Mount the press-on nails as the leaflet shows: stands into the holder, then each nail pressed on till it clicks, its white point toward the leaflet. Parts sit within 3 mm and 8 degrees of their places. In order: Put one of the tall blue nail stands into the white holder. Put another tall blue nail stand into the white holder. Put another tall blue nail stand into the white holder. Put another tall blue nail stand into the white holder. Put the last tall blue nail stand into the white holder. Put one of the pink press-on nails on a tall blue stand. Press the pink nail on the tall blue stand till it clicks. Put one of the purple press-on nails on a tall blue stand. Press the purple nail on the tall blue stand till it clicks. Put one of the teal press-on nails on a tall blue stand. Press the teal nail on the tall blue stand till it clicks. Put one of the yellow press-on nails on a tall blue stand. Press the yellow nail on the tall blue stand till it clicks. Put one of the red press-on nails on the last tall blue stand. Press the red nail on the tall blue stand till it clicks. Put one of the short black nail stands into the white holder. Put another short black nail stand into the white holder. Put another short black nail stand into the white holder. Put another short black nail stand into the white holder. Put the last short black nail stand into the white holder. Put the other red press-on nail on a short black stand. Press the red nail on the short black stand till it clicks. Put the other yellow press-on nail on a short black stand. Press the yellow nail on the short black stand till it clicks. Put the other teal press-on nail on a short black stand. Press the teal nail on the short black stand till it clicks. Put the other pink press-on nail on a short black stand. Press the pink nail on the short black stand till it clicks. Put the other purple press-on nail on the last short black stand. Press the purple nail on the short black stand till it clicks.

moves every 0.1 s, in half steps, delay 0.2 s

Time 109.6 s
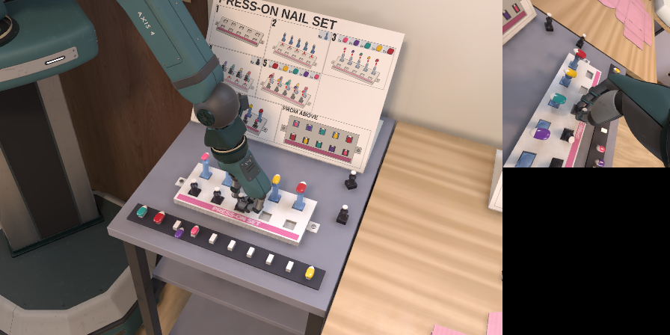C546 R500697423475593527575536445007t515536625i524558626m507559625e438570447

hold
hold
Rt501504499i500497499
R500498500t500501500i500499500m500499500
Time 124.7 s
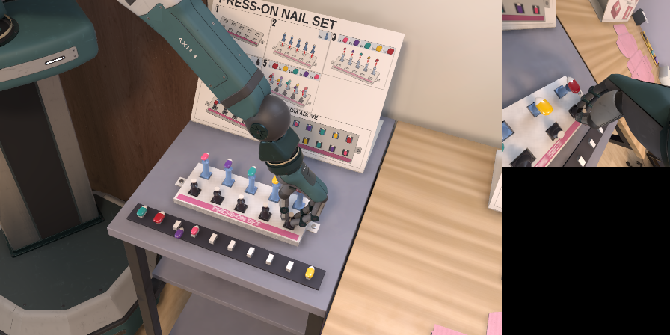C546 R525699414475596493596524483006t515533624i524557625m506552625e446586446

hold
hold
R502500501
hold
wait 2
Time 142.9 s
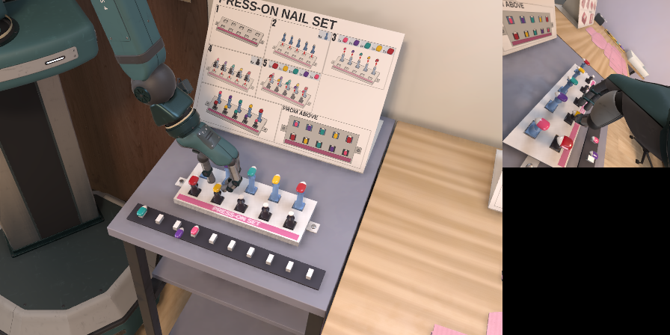C546 R489691429500600501591500458017t515531625i524563626m507563625e429558452

R516500487
R516500487499498502500
R510502490
R505504494498500499500
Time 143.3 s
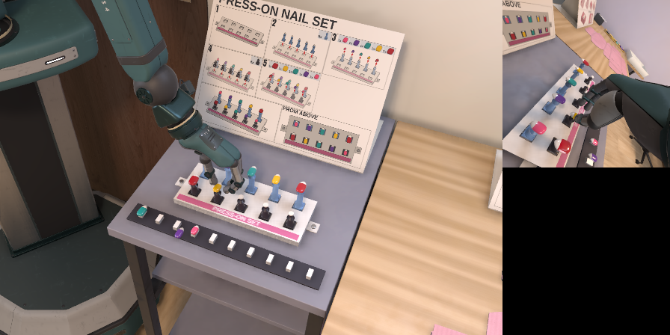C546 R491691428500600501591500458017t515531625i524563626m507563625e430558451

R501506498
R500508500
R497512500t500501500
R497514500
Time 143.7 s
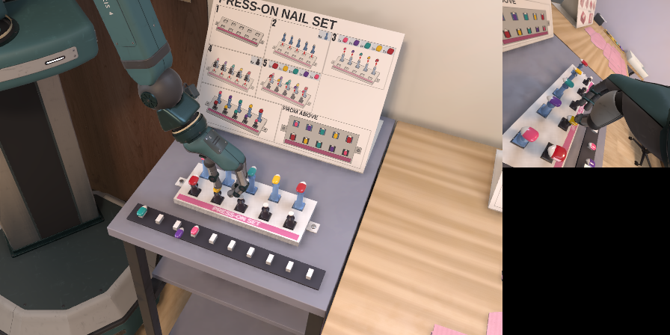C546 R492692426500600500591500458017t515531625i524563626m507563625e431559451

R496516502
hold
Rt501499500
hold
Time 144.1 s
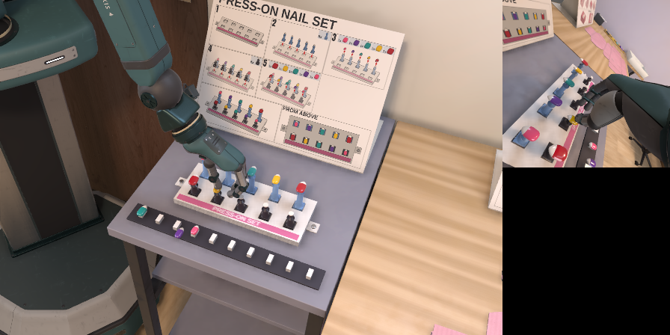C546 R492692427500600500591500458016t515532624i524563626m507563625e431560451

R498514499
R498512499t501492501i500506500m500506500
R500504500t501490501
R498496499t501489501
R484486497500502500500t501491500
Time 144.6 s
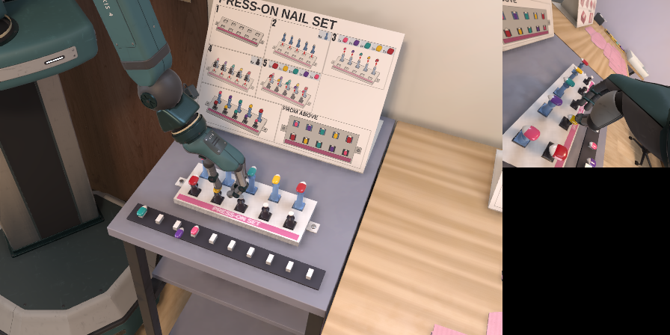C546 R492692427500600500591500458017t515531624i524564626m507564625e431560450

R465480495500504500500i500501500
R438488491500508500500t499501500
R410504487500512500500t499503500
R397516484500514500500t499504500
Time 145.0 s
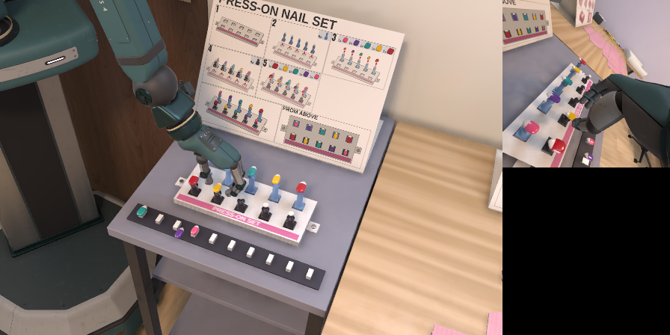C546 R489690426500600500590500457033t516521624i524569626m507569625e428557451

R395520484500516500500
R397526484500518500500
R405530484500518500500
R426528486499514502500
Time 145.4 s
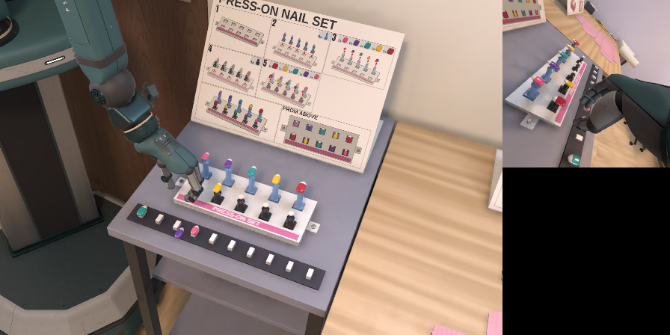C546 R468692423500600500585500448030t515524624i524569626m507569625e423554447

R449526490500508503500
R474518494499504502500
R490510497500502500500
hold
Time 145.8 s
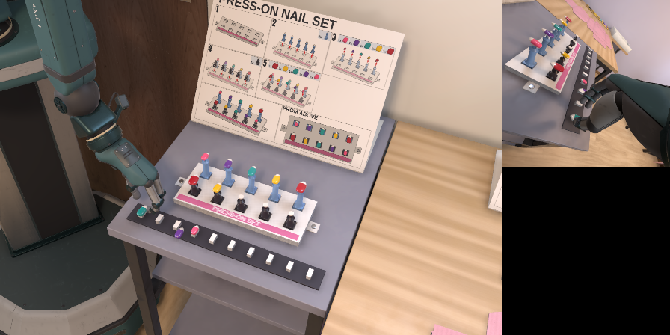C546 R452698421500600500579500439029t515524624i524569626m507569625e422558440

hold
hold
hold
R501512498t500505500i500494500m499495500
R501524498
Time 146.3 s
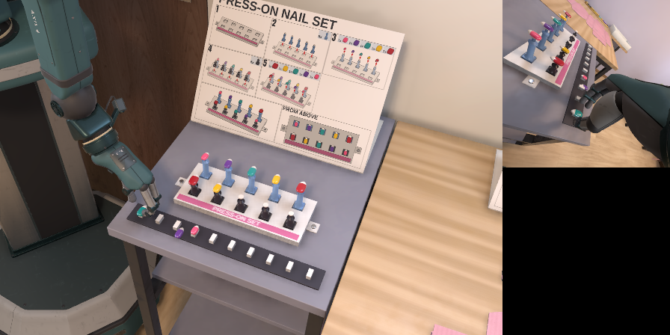C546 R451699421500600500579500438029t515524624i524569626m507569625e422559438

R501524498i500494500m500495500
R500514497t500504500i500493500m500495500
Rt500504500i500494500m500495500
Rt500504500i500493500m500495500
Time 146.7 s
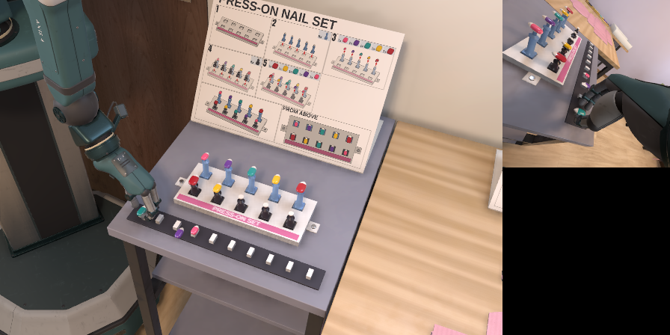C546 R451703421500600500579500438020t515529624i524563626m506564625e425562437

R500500500t500504500i500493499m500495500
Rt500499500m500494500
Rt500503499i499497499m500499499
Rt501505498
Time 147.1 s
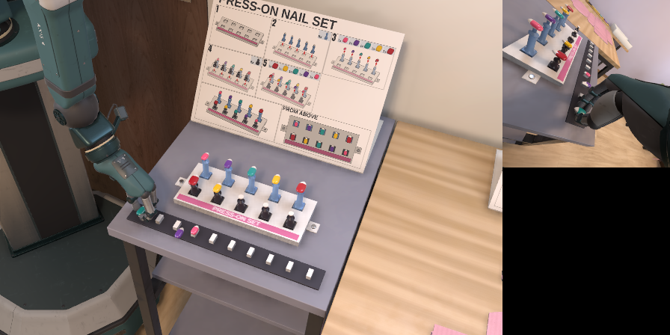C546 R451704420500600500579500438011t515532625i524557626m506559626e425563436

Rm500500498
R502498501t501504499m500499499
R507484501500498500500
R520470501500496500500
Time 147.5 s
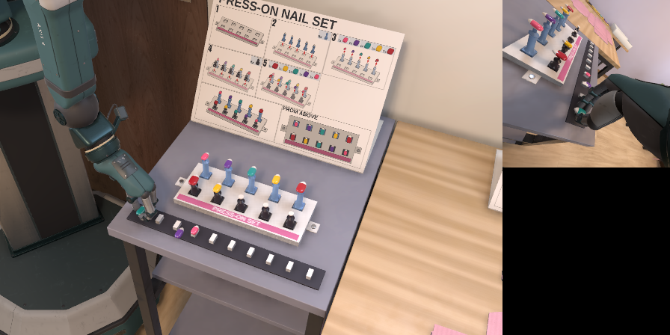C546 R451704420500600500579500438010t515532624i524556626m506559625e425563436

R549464503500490500500
R577466506500486500500
R595470507500484500500
R601472509500484500500
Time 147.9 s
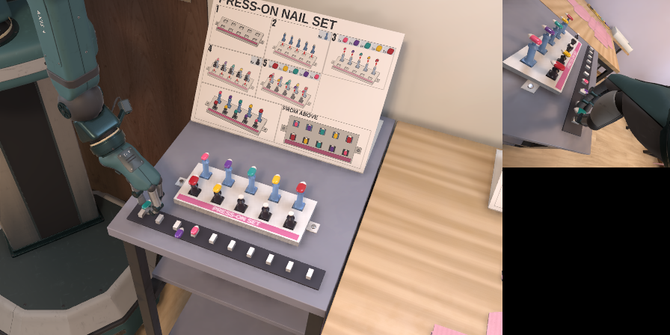C546 R456699421500600500581500441011t515532624i524556626m506558625e423558440

R603476509500484500500
R602480511500486500500
R599484511500488500500
R593490509498488499500
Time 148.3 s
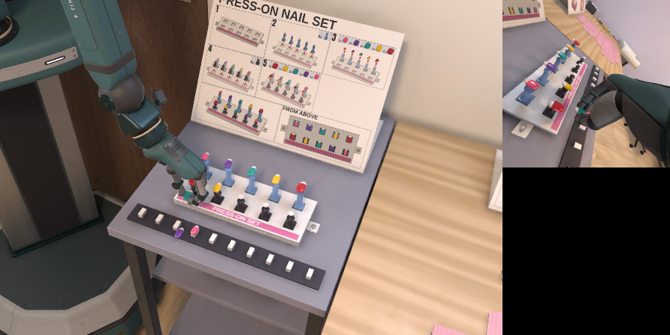C546 R477693422499600499587500451011t515532624i524556626m506558625e426557447

R572498507498492499500
R549502506501494498500
R527506504
hold
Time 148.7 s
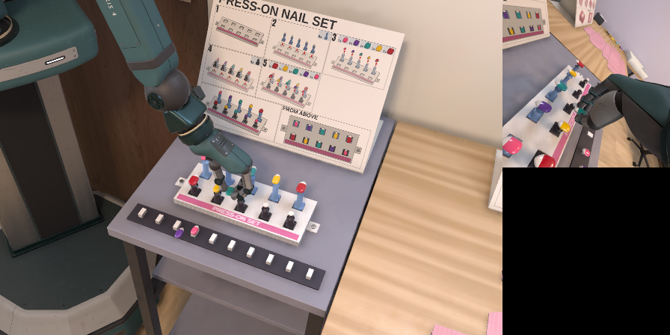C546 R497691423499600499591500459011t515532624i524556626m506558625e431560450

R502504501
hold
hold
hold
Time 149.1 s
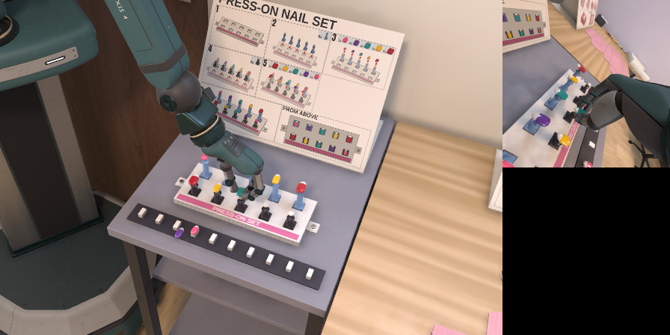C546 R500692424499600499592500460011t515532624i524556626m506558625e433562450

R498502499501504498500
R498504499504508498500
R500504497505510497500
R500504497505510497500
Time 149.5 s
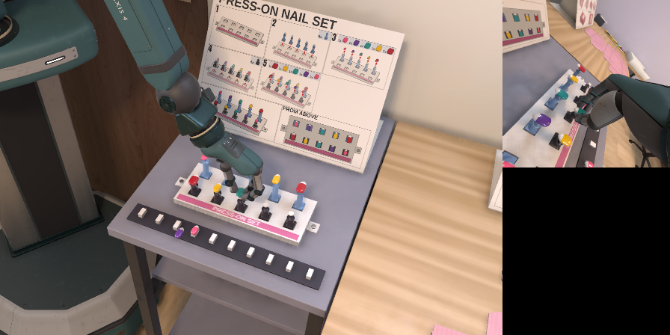C546 R500692424500600500591500458011t515532624i524556626m506558625e433562450

R498506499505510497500
R498506499505510497500
R498508499504508498500
R500510500504504498500
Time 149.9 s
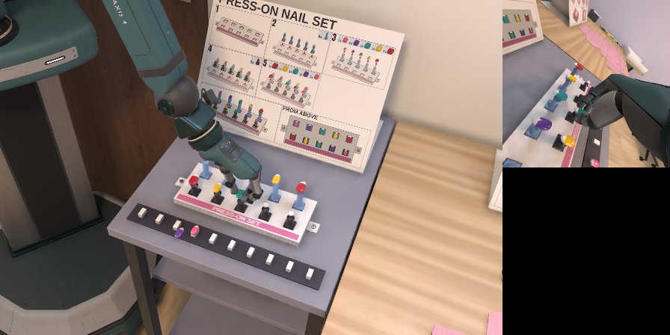C546 R500693424503600505588500452011t515532624i524556626m506558625e433563449

R500508500501502498500
hold
hold
Rt500503499i500498499m500499500
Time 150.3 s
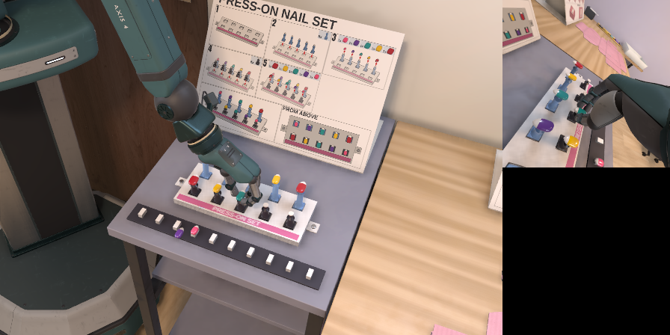C546 R500695424504600507586500449011t515532624i524556626m506558625e434565449

Rt500501500i500499500m500499500
Rt500499500i500501500m500501500
Rt500497500i500503500m500503500
hold
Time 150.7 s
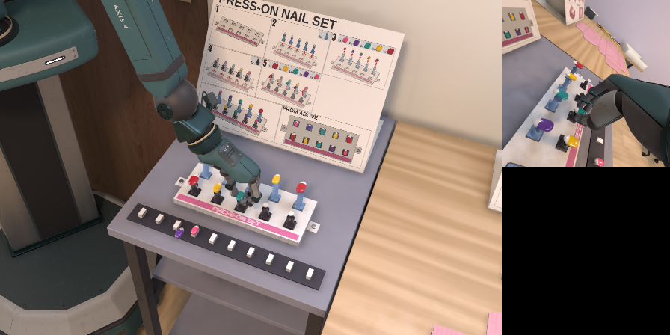C546 R500695424504600506586500449011t515531624i524556626m507558625e434565449

hold
R500498500t500502500i500505500m500502500
hold
R500498500
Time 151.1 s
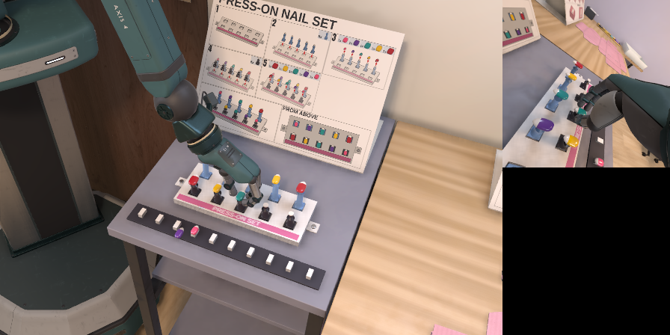C546 R500695424504600506586500449016t515529624i524559626m507561625e434565449

R500492500
R500486500i500500499
R502486501497494503500
R505486504493488505500
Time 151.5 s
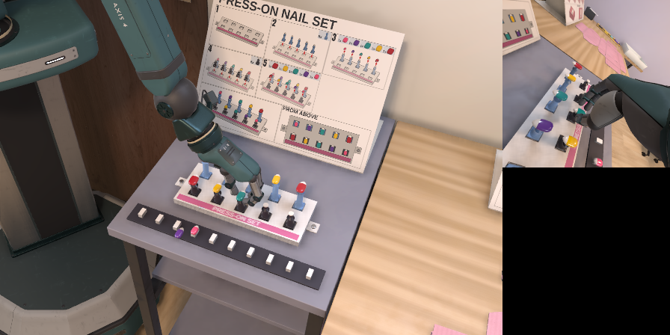C546 R500694424504600506586500449017t515531624i524563626m507563625e434564449

hold
hold
hold
R509500495497496500500
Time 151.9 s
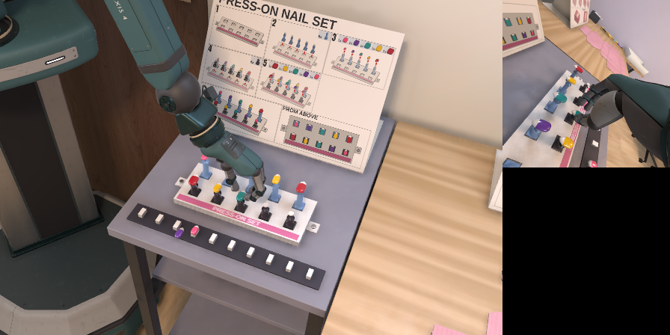C546 R501691424502600504589500454017t515531624i524563625m507563625e433562450

R518498491495492503500
R519500490495492503500
R512502492496494502500
R507504495
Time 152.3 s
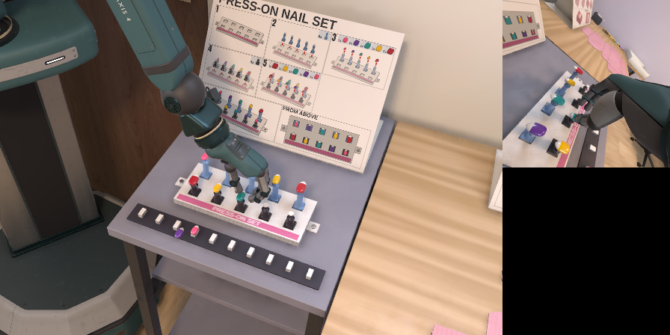C546 R503691423500600501590500457017t515531624i524563625m507563625e433563450

R501506498
R499508502
R497510500
R497512500
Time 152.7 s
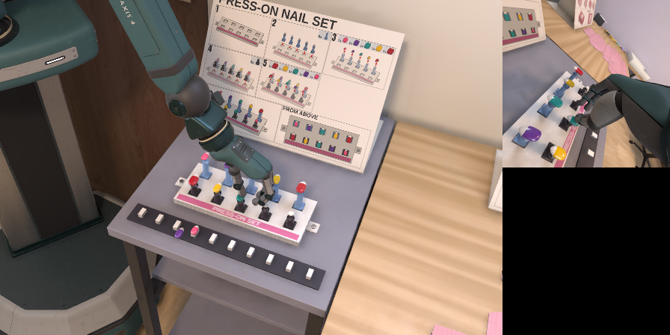C546 R504692422500600500591500459016t515531624i524563625m507563625e434564449

R497514500t500499501
Rt500498501
hold
hold
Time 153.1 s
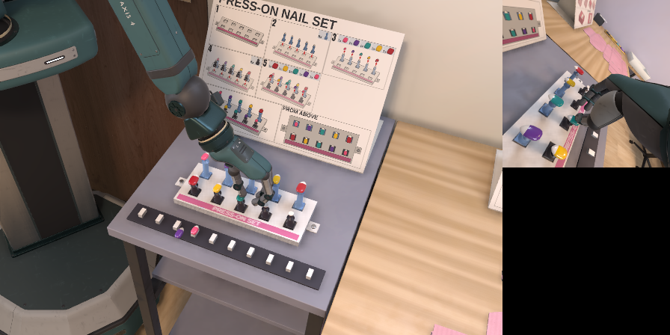C546 R504692422500600500591500459015t515532624i524563625m507563625e435565449

R500504500t500491501i500505500m500505500
R500494497t500490501
R488484493498502499500t500490501
R470480486498506499500t500495500
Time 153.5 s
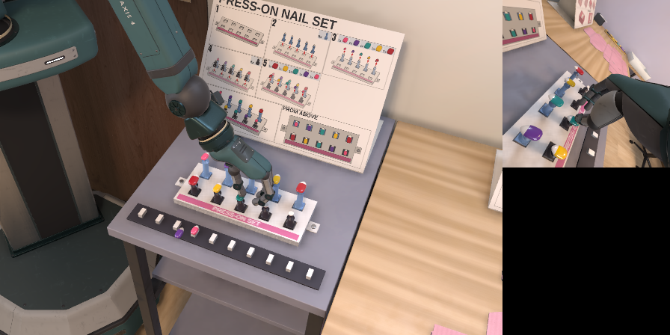C546 R504692422500600500591501459020t515530624i524565625m507565625e435565449

R443494475500510500500t500501499
R421512461500514500500
R412526457500516500500t500503500
R416534460500516500500
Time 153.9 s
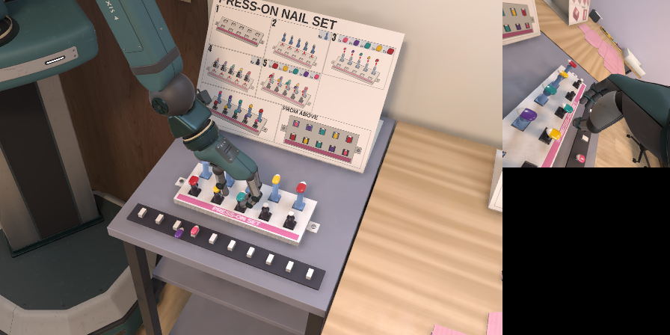C546 R495690418500600500589500454029t515524624i524568625m507567625e431561448

R437534470500514500500
R459530477500508500500
R477520487499504502500
R491510495
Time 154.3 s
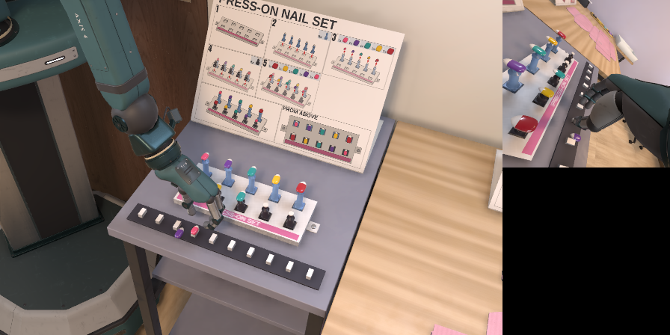C546 R480697411501600500583499444027t515526625i524568625m507567625e428562442

R497504497
hold
hold
hold
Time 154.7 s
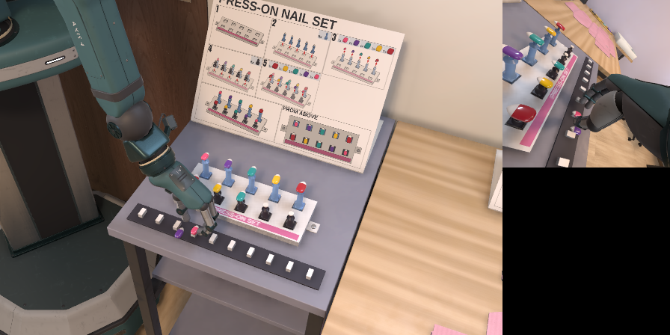C546 R478699410500600500583500444027t515526625i524568625m507567625e428564440

R500514500t500505500i500497501m500495500
R498526499
R498524499t500505500i500496500m500495500
R500512500t500505500i500493500m500495500
Rt500505500m500495500
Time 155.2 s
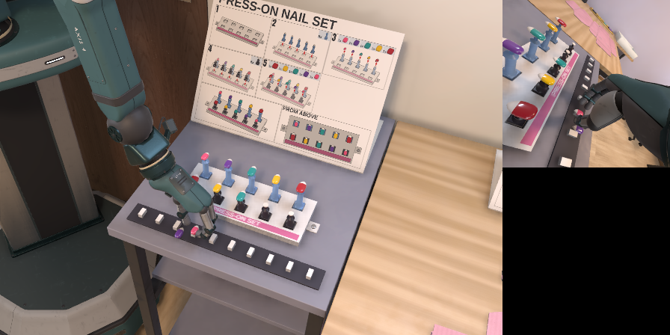C546 R478702410500600500583500444021t515529625i524566626m507564625e429566438

R500502500t500505500i500494500m500495500
Rt500505500i500493500m500495500
Rt500503500i500493500m500500499
Rt500503499i499498499m500498499
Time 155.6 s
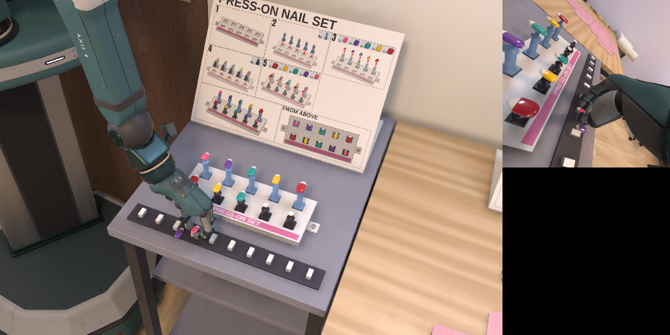C546 R478704410500600500583500444009t515535625i524559626m507559625e430567438

Rt500504498
hold
R500498500t501504499
R507484501i500498499
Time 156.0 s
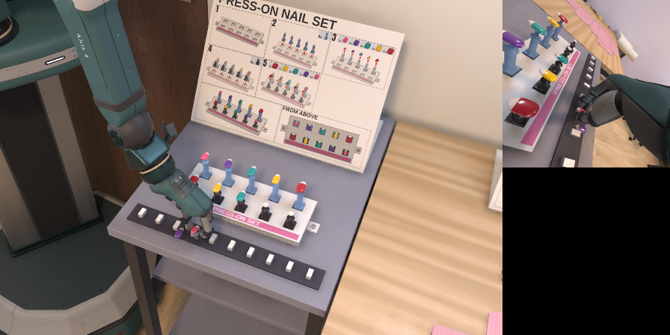C546 R478704410500600500583500444007t515535625i524557626m507558625e430567438

R519470502500498500500
R545464505500494500500
R572466507500490500500
R588470509500488500500
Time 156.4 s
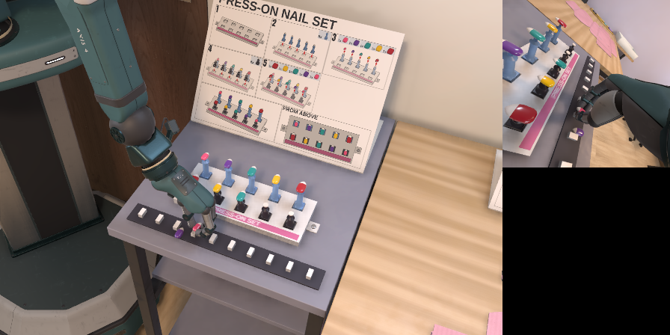C546 R480701410500600500583500444007t515535625i524558625m507558625e429565439

R594474512500488500500
R596476511500488500500
R598478510500488500500
R595484513500490500500
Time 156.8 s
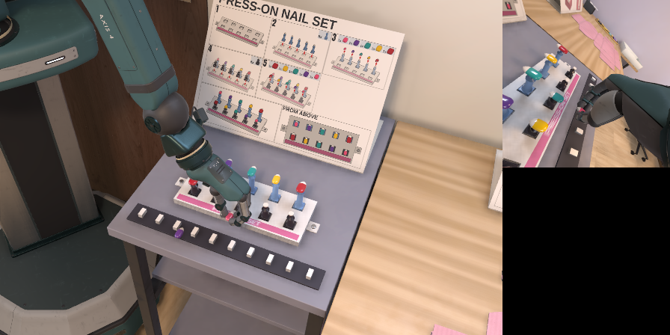C546 R495695411500600500587500450007t515535625i524558625m507558625e432565444

R586490511498490499500
R568498509498492499500
R546504507
R525506505
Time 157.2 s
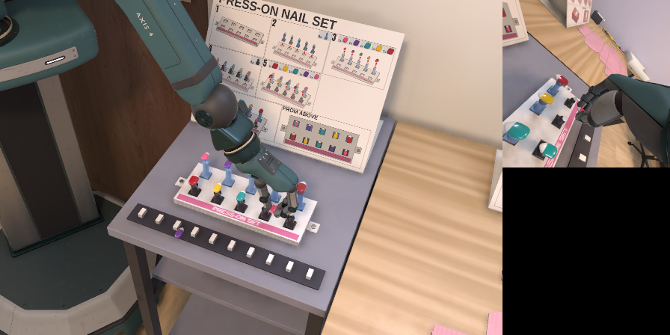C546 R518691413499600499591501459007t515535625i524558625m507558625e438571447

R509504502
R502502501498500499500
hold
hold
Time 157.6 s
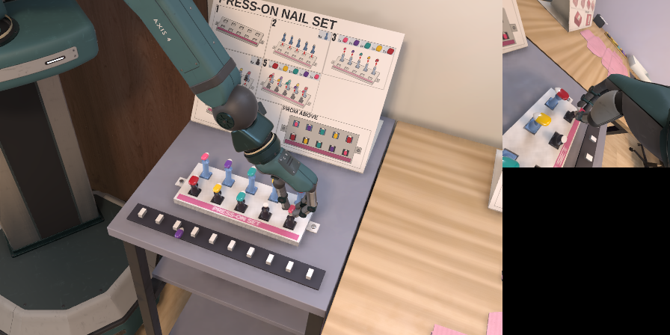C546 R524692414499600499592500460007t515535625i524558625m507558625e441575447

R500506500499498502500
R500512500497496500500
R500516500497496500500
R499512502
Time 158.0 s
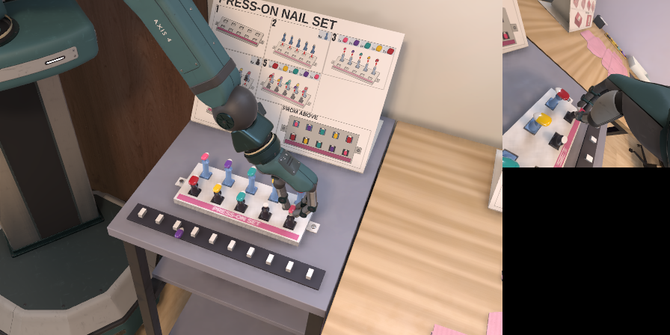C546 R524692414499600499592500461007t515535625i524558625m507558625e441575447

R500506500
hold
hold
hold
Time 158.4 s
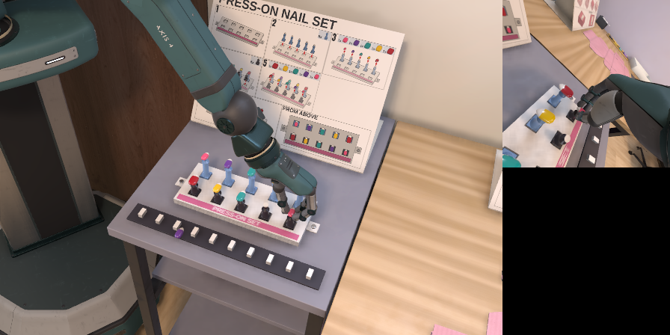C546 R524695414499600498593500463007t515535625i524558625m507558625e442577447

Rt500502500i500499500m500499500
Rt499500500i500499500m500499500
Rt500498500i500502500m500502500
Rt500496500i500505500m500505500
hold
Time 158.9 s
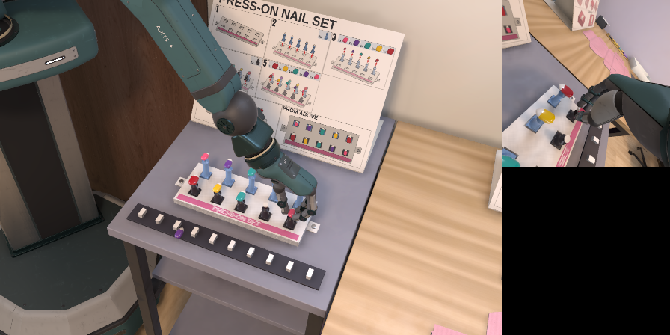C546 R524695414499600498593500463008t515535625i525558626m507558626e442577447

Rm500503500
hold
Ri499500500
hold
R498498499
R498494499
R500490500
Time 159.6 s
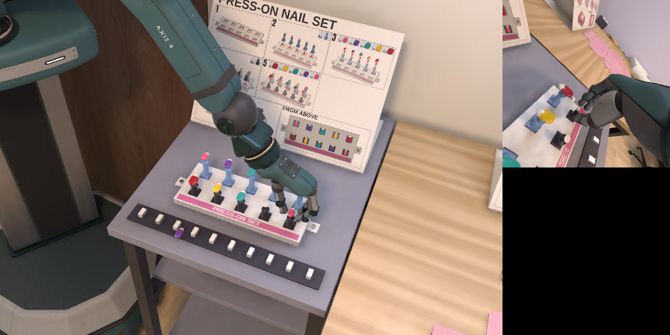C546 R524695414499600498593500463016t515531625i524563626m507563626e442577447

R502486501
R504484498503502500500
R504488498503504500500
hold
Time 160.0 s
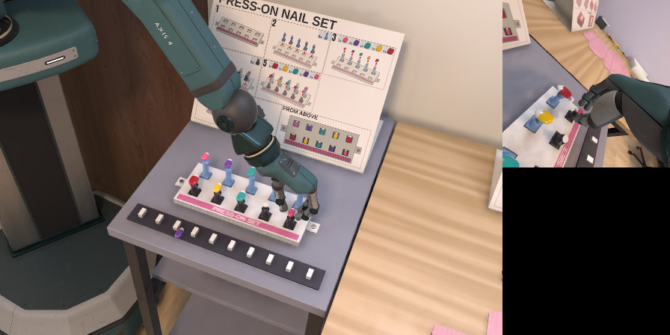C546 R524693414499600498593500463016t515531625i524562626m507563626e441576447

hold
hold
R508500493500502500500
R516500487501504498500
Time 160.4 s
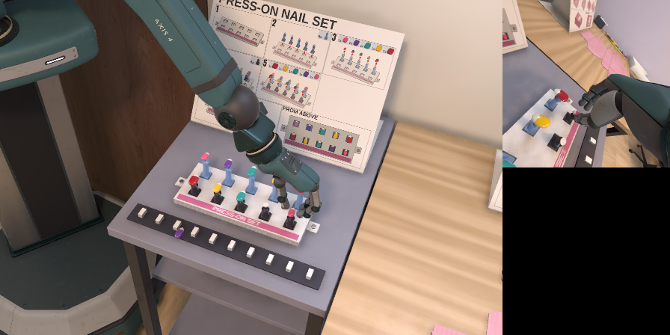C546 R525691414499600499592500461016t515531625i524562626m507563626e441575447

R516500487
R510500490501502498500
R505504494
R501508498
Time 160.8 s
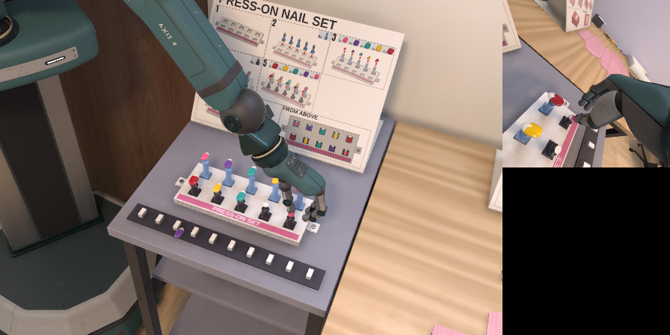C546 R528691412500600500591500460016t515531625i524562626m507563626e442577446

R499508502500500500500
R499512502
R497514500t500500499
R497516500
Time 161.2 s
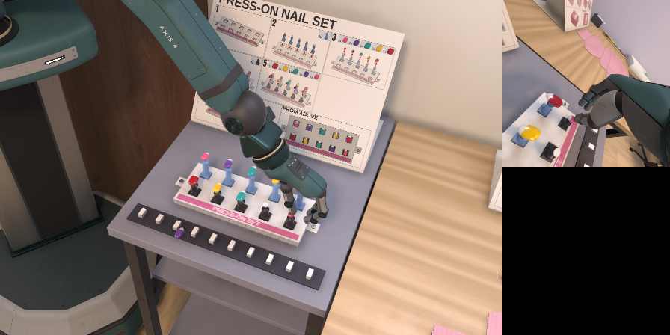C546 R528692412500600500591500459016t515531625i524562626m507563626e442578446

hold
R499514502t501499500
hold
Rt501499501
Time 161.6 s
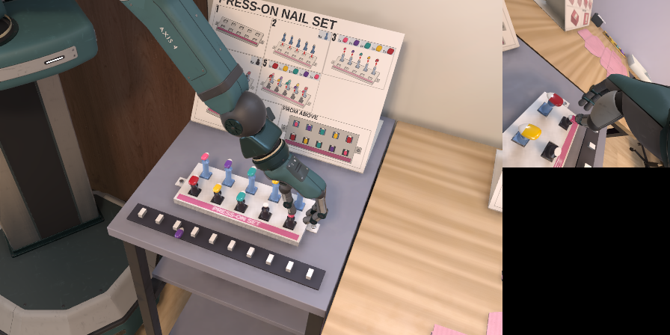C546 R528692412500600500591500459016t514531624i524562626m507563626e443579446

hold
Rt501493502i500505500m500505500
R500504500t502492501
R498494499t502492501
